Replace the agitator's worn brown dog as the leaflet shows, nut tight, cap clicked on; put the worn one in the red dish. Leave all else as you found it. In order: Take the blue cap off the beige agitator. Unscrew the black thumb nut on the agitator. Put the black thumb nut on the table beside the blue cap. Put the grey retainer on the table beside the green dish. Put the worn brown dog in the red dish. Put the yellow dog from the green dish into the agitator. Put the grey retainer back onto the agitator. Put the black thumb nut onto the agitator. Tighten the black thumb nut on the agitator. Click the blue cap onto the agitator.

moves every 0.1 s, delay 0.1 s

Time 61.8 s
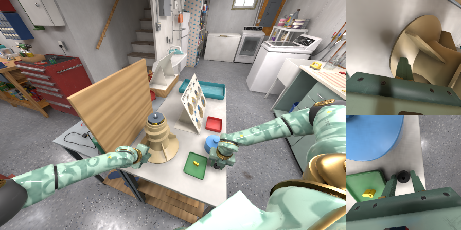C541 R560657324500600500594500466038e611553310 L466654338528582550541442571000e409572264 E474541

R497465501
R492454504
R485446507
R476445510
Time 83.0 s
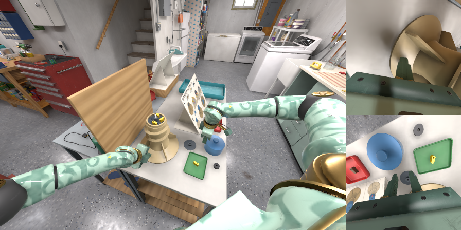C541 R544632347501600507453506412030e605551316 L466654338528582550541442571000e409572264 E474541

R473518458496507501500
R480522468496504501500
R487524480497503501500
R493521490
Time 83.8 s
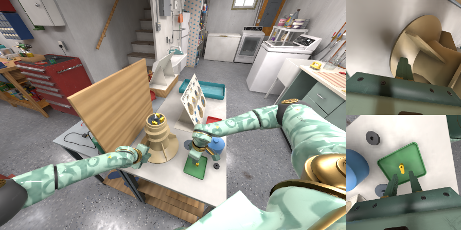C541 R531647327500600500443500418030e596560321 L466654338528582550541442571000e409572264 E474541

hold
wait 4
R501506501500500500497
R502511502
R501513501
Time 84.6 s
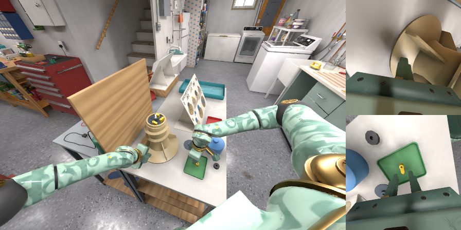C541 R531648327500600500443500418027e596560321 L466654339528582550541442571000e409572264 E474541

R500512500
R500511500
R500508500
R500505500
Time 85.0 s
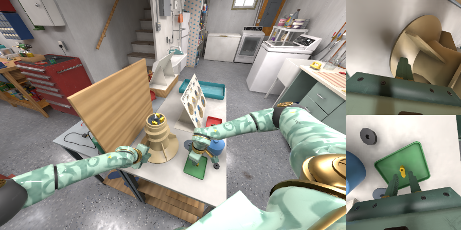C541 R531653327500600500443500418027e594563321 L466654338528582550541442571000e409572264 E474541

R500503500
R500502500
hold
hold
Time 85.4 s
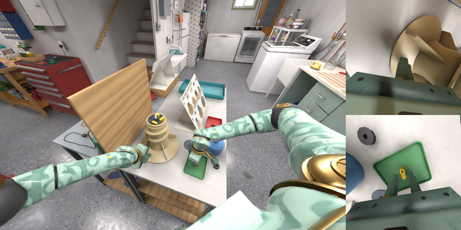C541 R531655328500600500443500418027e594564321 L466654338528582550541442571000e409572264 E474541

hold
R500500500500501500473
hold
hold
hold
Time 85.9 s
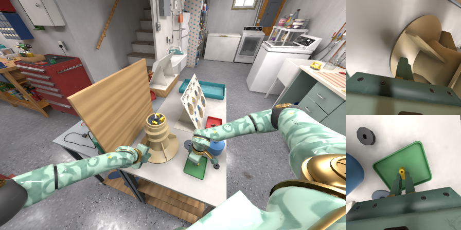C541 R531655328500600500443500418010e594564321 L466654338528582550541442571000e409572264 E474541

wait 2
R500494500
R500487500500499500500
R499476500500498500500
R499466500500495500500
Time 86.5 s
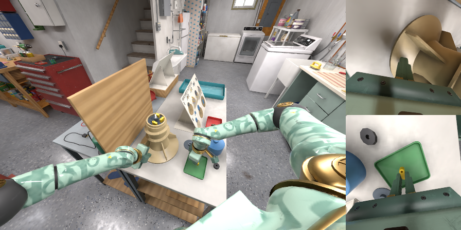C541 R531651328500600500443500418010e595562321 L466654338528582550541442571000e409572264 E474541

R497455501500490499500
R495447503500485499500
R490442505499481499500
R486441507499477499500e495471508
